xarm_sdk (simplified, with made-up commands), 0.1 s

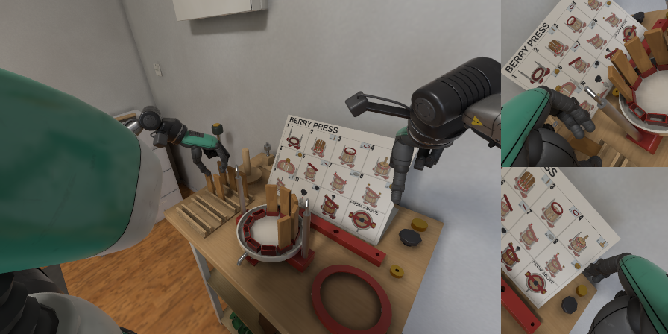R 559 -262 293, 0 0 -100, 100 -1 0, 96, tips 15 -12 123, 23 106 124, 6 106 125, -10 40 66, -21 39 60. L 547 187 215, 7 -9 -99, -69 72 -12, 27, tips 15 -26 124, 24 -68 125, 6 -68 125, -10 -40 66, -21 -39 59. Base. Camera 119 -205 580, 71 44 -54, 47 -88 -10
right.set_servo_cartesian([558.7, -262.0, 292.6, 180.0, -0.2, 89.5])
right.set_gripper_position(850)
right.move_thumb(15.0, -12.3, 123.0)
right.move_index(23.2, 105.5, 124.3)
right.move_middle(5.9, 106.3, 125.3)
right.move_ring(-9.6, 40.3, 66.3)
right.move_little(-21.0, 39.0, 59.6)
left.set_servo_cartesian([547.4, 187.4, 214.7, -173.2, -0.5, -136.4])
left.set_gripper_position(239)
left.move_thumb(15.0, -25.7, 124.1)
left.move_index(24.2, -67.6, 125.3)
left.move_middle(6.1, -67.8, 124.8)
left.move_ring(-9.9, -40.1, 65.9)
left.move_little(-21.1, -39.0, 59.4)
base.move(0.0, 0.0, 0.0)

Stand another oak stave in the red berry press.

right.set_servo_cartesian([558.8, -262.1, 292.7, 180.0, -0.2, 89.5])
right.move_thumb(14.9, -12.0, 123.1)
right.move_index(23.1, 105.6, 124.2)
right.move_middle(6.0, 106.3, 125.3)
right.move_ring(-9.6, 40.4, 66.3)
right.move_little(-20.9, 38.8, 60.5)
left.set_servo_cartesian([570.1, 208.4, 206.3, -173.7, -0.4, -126.9])
left.move_thumb(15.0, -25.8, 124.1)
left.move_index(24.4, -68.1, 125.3)
left.move_middle(6.7, -68.2, 124.9)
left.move_ring(-9.9, -40.1, 65.4)
left.move_little(-20.7, -39.0, 59.5)
base.move(0.0, 0.1, 0.0)
